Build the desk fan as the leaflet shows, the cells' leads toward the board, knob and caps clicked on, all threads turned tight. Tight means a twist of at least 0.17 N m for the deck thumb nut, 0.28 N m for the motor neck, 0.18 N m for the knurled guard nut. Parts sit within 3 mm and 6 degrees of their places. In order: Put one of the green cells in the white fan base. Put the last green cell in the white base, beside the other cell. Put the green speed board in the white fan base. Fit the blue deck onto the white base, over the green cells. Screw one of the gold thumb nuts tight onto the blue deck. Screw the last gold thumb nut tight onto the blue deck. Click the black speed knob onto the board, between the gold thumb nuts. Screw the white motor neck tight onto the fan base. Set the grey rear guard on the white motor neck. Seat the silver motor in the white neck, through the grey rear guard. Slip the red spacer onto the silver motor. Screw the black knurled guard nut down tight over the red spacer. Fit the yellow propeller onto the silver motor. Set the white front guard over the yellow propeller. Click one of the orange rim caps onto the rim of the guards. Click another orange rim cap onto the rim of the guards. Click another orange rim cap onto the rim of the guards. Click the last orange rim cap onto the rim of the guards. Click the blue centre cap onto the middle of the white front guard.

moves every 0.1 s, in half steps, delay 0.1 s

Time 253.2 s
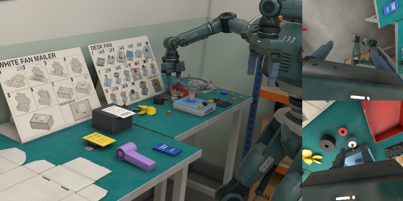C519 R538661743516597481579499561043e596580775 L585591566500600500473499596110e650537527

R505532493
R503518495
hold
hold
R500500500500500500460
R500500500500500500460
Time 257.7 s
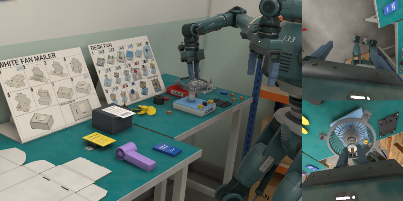C519 R557639722518597483572499569027e606574777 L585591566500600500473499596110e650537527

R500510500
R500510500
R500512500
R500512500
R500510500
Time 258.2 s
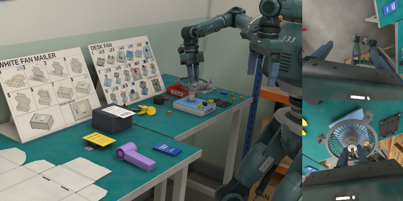C519 R557642722518597482572499569027e605574777 L585591566500600500473499596110e650537527

R500510500
R500510500
R500510500
R500508500
R500508500
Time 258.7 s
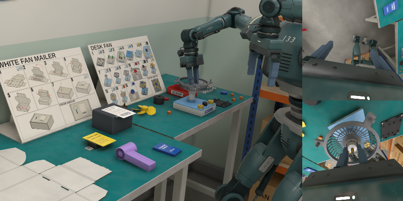C519 R557645722518597482572499569027e605574777 L585591566500600500473499596110e650537527

R500506500
R500500500
hold
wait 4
R500500500500500500510
hold
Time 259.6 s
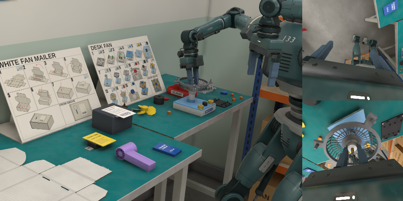C519 R557646722518597482572499569027e604574777 L585591566500600500473499596110e650537527

hold
hold
hold
R498492502
R497482505
R489460515504514501500
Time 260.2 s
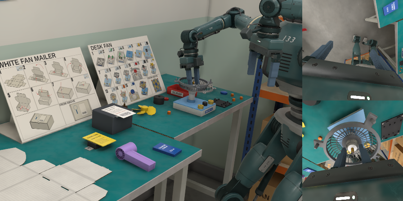C519 R557645722518597482572499569037e605574777 L585591566500600500473499596110e650537527

R480436529513536503505
R469436552517542504500
R459454573513534503500
R449486575508524500500
R440520562506522501500
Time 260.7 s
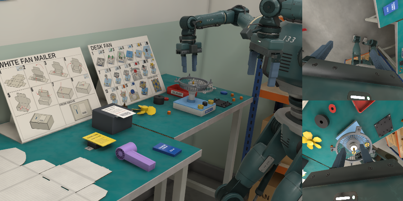C519 R549631736511599488589495546042e608572777 L585591566500600500473499596110e650537527

R439548546511532504500
R442564535516548509500
R452578525517552511500
R459594517514544509500
R467598509510532506500
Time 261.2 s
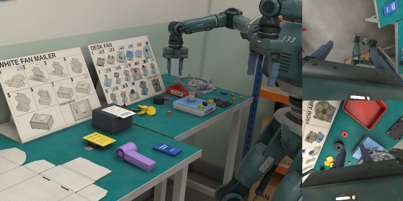C519 R535644746504600496599496513042e601576776 L585591566500600500473499596110e650537527

R476592503505518505500
R484574500503508503500
R489552498501504504500
R493530497500502502500
hold
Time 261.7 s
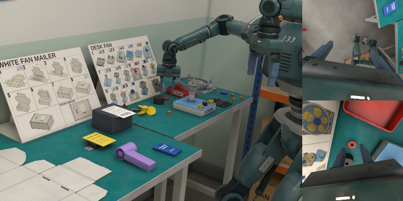C519 R528666747500600500600500496042e593583774 L585591566500600500473499596110e650537527

hold
R500502500
R500514500
R500528500
R500530500
